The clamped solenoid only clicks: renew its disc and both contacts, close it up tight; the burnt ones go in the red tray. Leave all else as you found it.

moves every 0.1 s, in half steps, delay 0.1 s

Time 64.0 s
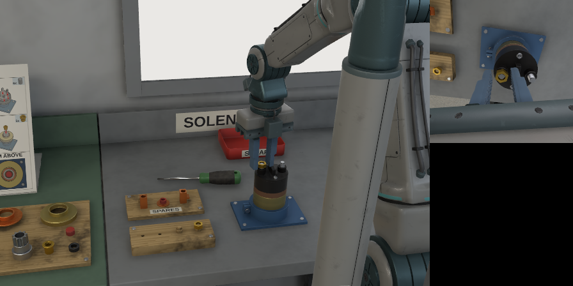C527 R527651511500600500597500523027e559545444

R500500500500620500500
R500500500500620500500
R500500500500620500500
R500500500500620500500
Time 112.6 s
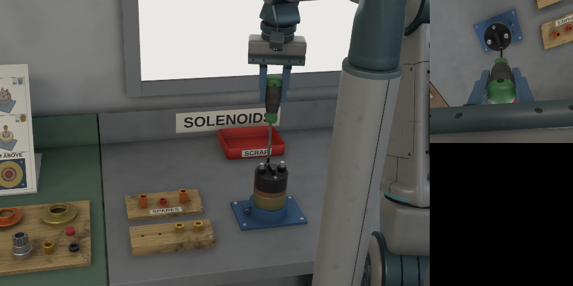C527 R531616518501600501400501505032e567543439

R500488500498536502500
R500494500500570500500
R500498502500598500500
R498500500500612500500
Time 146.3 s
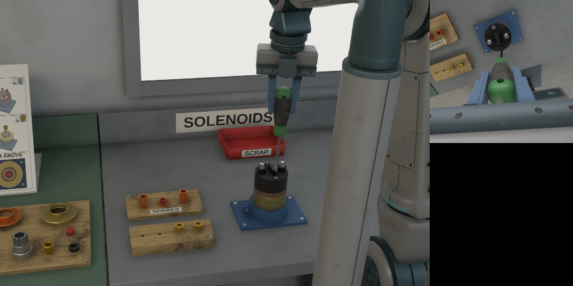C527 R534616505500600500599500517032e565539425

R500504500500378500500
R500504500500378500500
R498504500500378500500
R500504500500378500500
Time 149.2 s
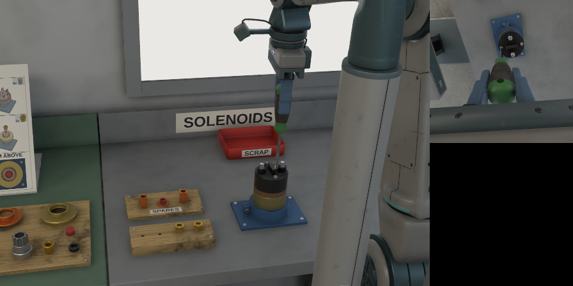C527 R534614505501600500521500598032e565539425

R500500500500620502500
R500500500500620502500
R500500500500620500500
R500500500498620500500
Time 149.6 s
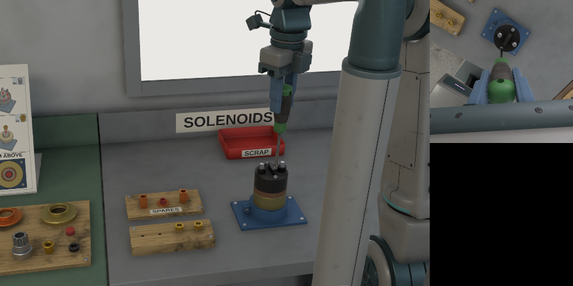C527 R534614505500600500581500559032e565539424

R500500500498620500500
R502498500500620500500
R502498500500620500500
R500500500500622500500
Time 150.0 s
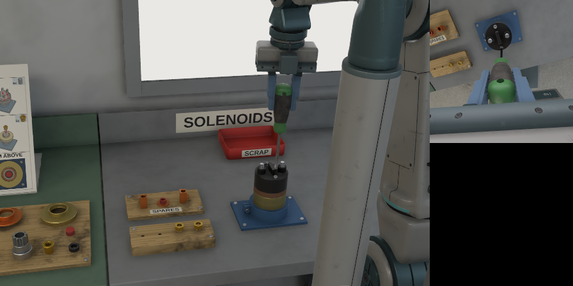C527 R534614505500600500598500481032e565539424

R500500500500622500500
R500500500500620500500
R500500500500620500500
R500500500500618500500
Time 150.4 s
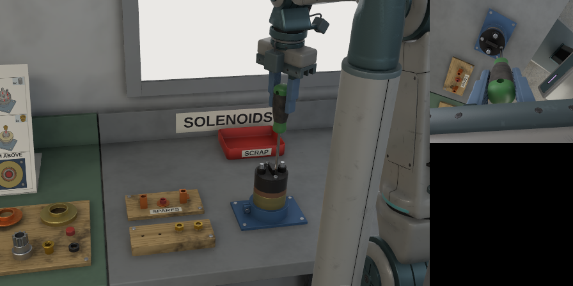C527 R534615505500600499552499414032e564539425

R500500500500610500500
R502500500500596500500
R500502500502560500500
R500506500
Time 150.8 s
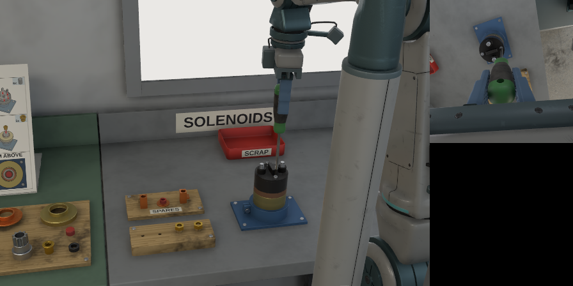C527 R534615505500600500490500400032e564539424

R500508500500504500500
R500510500500494500500
R500508500500464500500
R500506500500428500500
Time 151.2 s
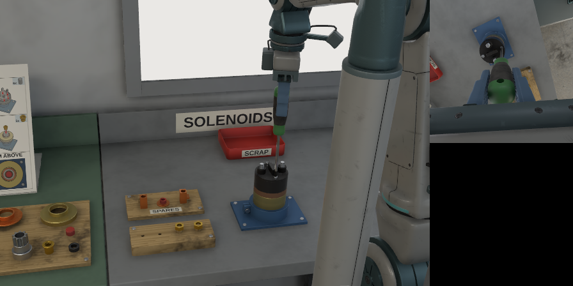C527 R534616505500600500497500400032e564539425

R500504500500400500500
R500504500500386500500
R500504500500380500500
R500504500500378500500
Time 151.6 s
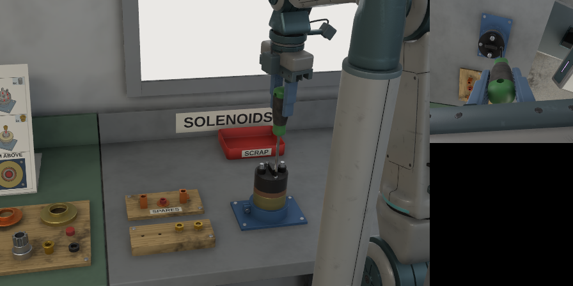C527 R534616505500600500564500424032e564539425

R500504500500378500500
R500504500500378500500
R500504500500378500500
R500504500500378500500
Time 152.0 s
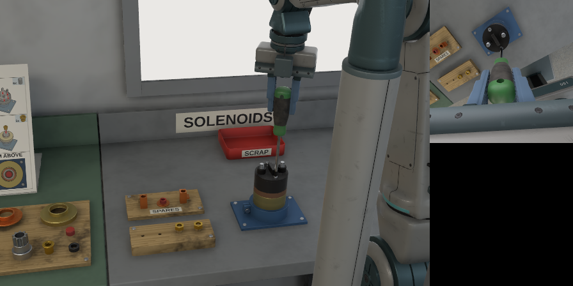C527 R534616505500600500600500496032e565539425

R500504500500378500500
R500504500500378500500
R500504500500378500500
R500504500500376500500
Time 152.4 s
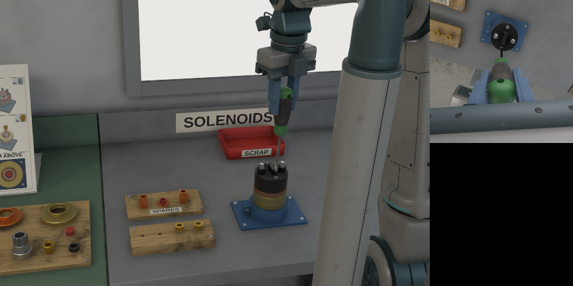C527 R534616505500600500563500578032e565539425

R500504500500376500500
R500504500500378500500
R500504500500378500500
R500504500500378500500
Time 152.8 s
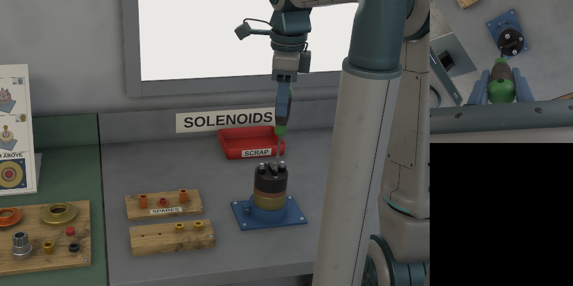C527 R534616505500600500485500599032e565539425

R500504500500378500500
R500504500500378500500
R500504500500378500500
R500504500500380500500
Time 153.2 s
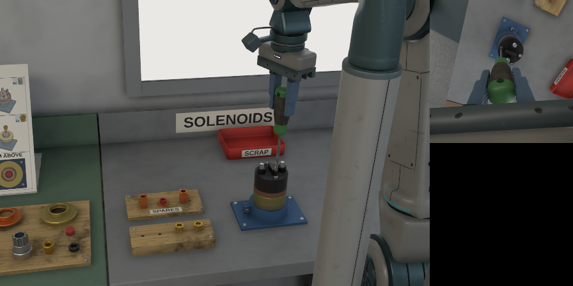C527 R534616505500600500417500556032e565539425

R500504500500388500500
R500504500500402500500
R500504500500438500500
hold
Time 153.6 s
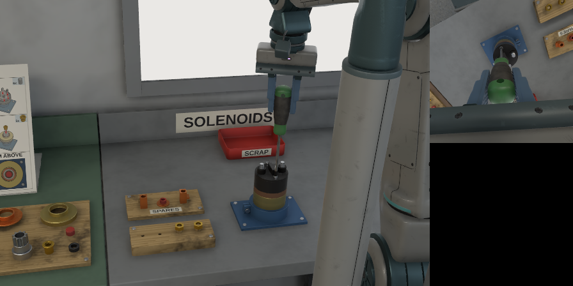C527 R534616505500600500400500504032e566539425

hold
R500504500500498500500
hold
hold
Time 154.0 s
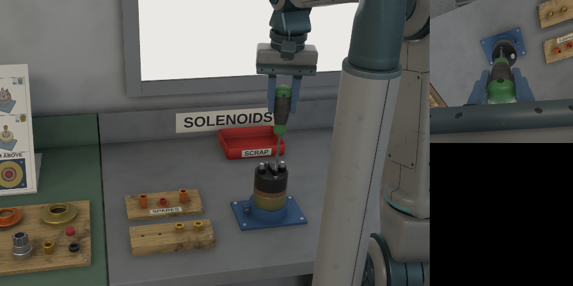C527 R534616505500600500400500503032e566539425

R500496500
R500490500500506500500
R500488500500536500500
R500494500500570500500
R500498500500600500500
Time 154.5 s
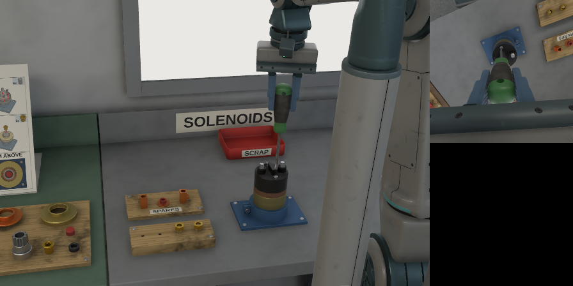C527 R534614505500600500403500526032e566539425

R500500500500612500500
R500498498500618500500
R500500500500620500500
R500500500500620500500
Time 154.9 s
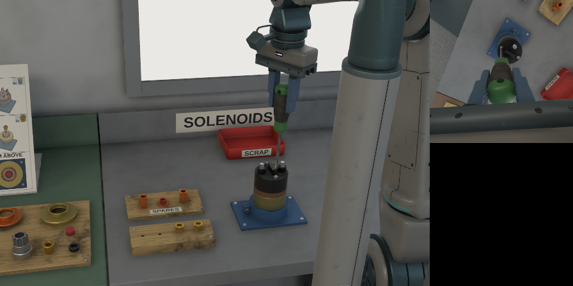C527 R534614505500600500442500581032e565539424

R500500500500620500500
R500498500500620502500
R500498500500620502500
R500500500500620500500
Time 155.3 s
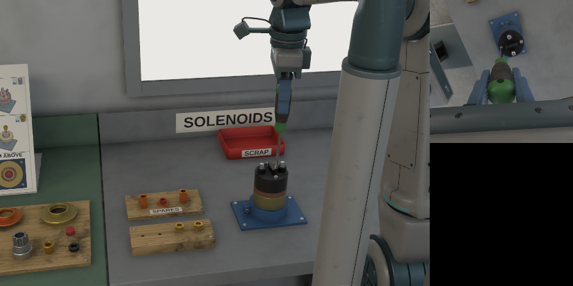C527 R534614505500600500531500595032e565539424

R500500500498620500500
R500500500498620500500
R502500500500620500500
R502500500500620500500
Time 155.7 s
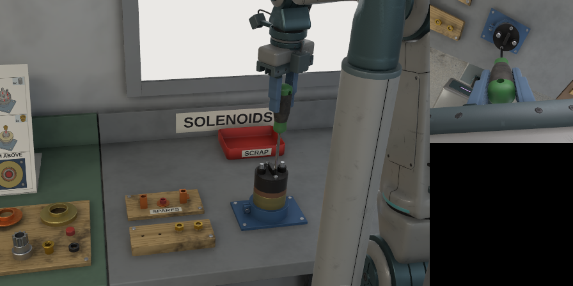C527 R534614505500600500591500541032e565539425

R500500500500620500500
R500498500500622500500
R500500500500622500500
R500498500500620500500
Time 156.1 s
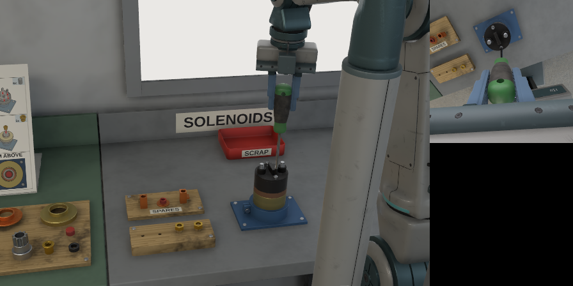C527 R534614505500600500595499470032e565539424

R500500500500620502500
R500500500500620500500
R500500500500618500500
R500498500500610500500
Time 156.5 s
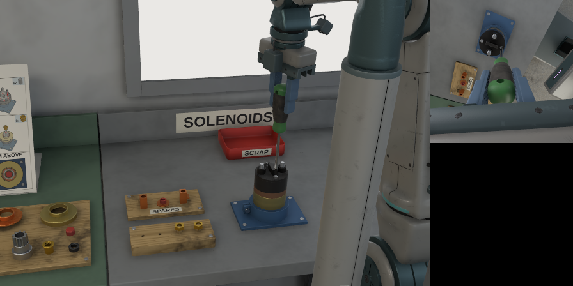C527 R534614505500600500543499410032e564539424

R502500500500596500500
R502502500500560500500
R500506500
R498510500
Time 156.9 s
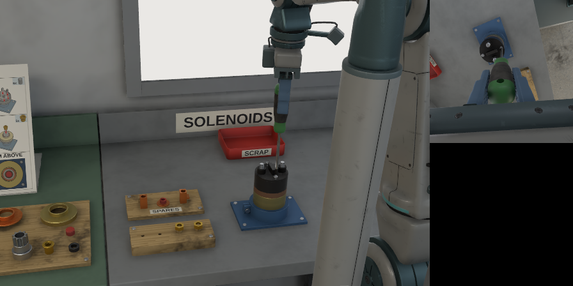C527 R534615505500600500489500401032e564539424

R500510500500494500500
R500508500500464500500
R500504500500430500500
R500504500500400500500
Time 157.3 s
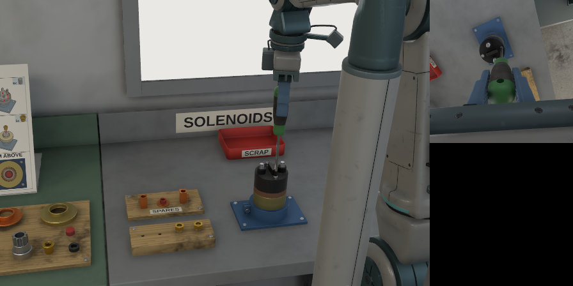C527 R534616505500600500504500400032e564539425

R500504500500386500500
R500504500500380500500
R500504500500378500500
R500504500500378500500
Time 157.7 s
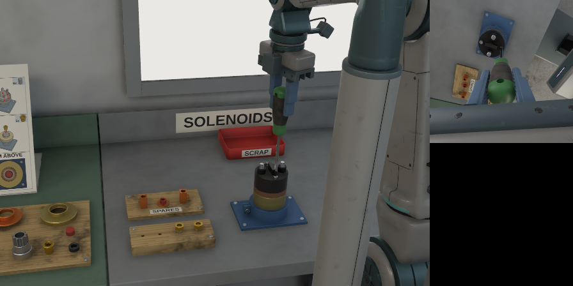C527 R534616505500600500579500438032e564539425

R500504500500378500500
R500504500500378500500
R500504500500378500500
R500504500500378500500
